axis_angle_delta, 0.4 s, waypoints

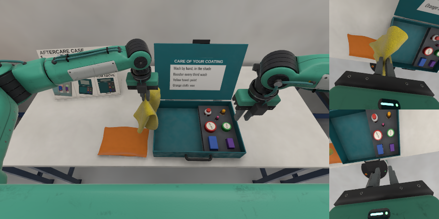R 420 -271 331, 1 0 -100, 1 -100 0, 24. L 542 77 288, 1 -1 -100, -2 -100 1, 8. Base. Head 0 54. Camera 129 -1 786, 58 0 -82, 0 -100 0

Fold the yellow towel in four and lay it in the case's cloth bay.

right position: 0.0 -0.1 0.0; rotation: -0.45 -0.21 -0.87 0.5
left position: 0.1 5.2 -5.0; rotation: 0.50 0.60 -0.62 1.0; gripper: 0.5
base: 0.0 0.0 0.0
